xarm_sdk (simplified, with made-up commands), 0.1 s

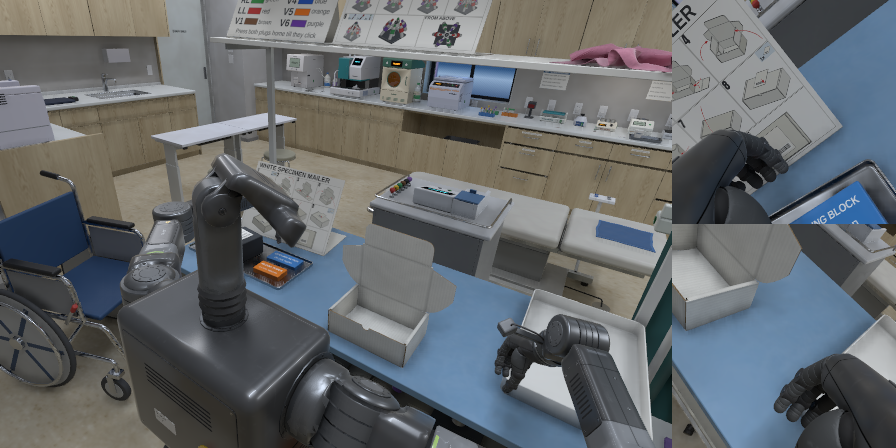R 408 -362 152, -15 13 -98, 90 42 -9, 34, tips 15 22 124, 21 71 125, 4 71 125, -12 72 122, -27 74 109. L 646 436 119, -1 0 -100, -100 -7 1, 71, tips 15 -4 124, 21 -90 125, 4 -90 125, -12 -90 121, -27 -88 109. Base. Camera -287 -373 788, 75 48 -45, 56 -83 4
right.set_servo_cartesian([407.7, -361.9, 151.5, -175.0, -10.1, 114.0])
right.set_gripper_position(299)
right.move_thumb(15.2, 22.3, 124.3)
right.move_index(20.9, 71.0, 125.3)
right.move_middle(4.1, 71.2, 125.4)
right.move_ring(-12.4, 72.0, 121.9)
right.move_little(-27.0, 74.0, 109.3)
left.set_servo_cartesian([645.8, 435.9, 119.0, 179.6, -0.2, -86.0])
left.set_gripper_position(625)
left.move_thumb(14.6, -4.3, 124.2)
left.move_index(20.9, -89.7, 125.3)
left.move_middle(3.6, -90.0, 125.4)
left.move_ring(-12.5, -90.0, 121.5)
left.move_little(-27.0, -88.3, 109.4)
base.move(0.0, 0.0, 0.0)

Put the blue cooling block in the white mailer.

right.set_servo_cartesian([407.7, -361.6, 151.5, -175.0, -10.1, 114.1])
right.set_gripper_position(298)
right.move_thumb(15.0, 22.1, 124.2)
right.move_index(21.4, 70.2, 125.3)
right.move_middle(4.1, 71.1, 126.1)
right.move_ring(-12.4, 72.2, 121.2)
right.move_little(-27.1, 74.3, 109.3)
left.set_servo_cartesian([644.5, 435.9, 109.0, 179.7, -0.2, -85.9])
left.set_gripper_position(601)
left.move_thumb(14.6, -7.3, 124.2)
left.move_index(20.9, -88.7, 125.3)
left.move_middle(3.6, -89.0, 125.4)
left.move_ring(-12.5, -88.0, 121.5)
left.move_little(-28.0, -89.3, 109.4)
base.move(0.1, -0.1, 0.0)
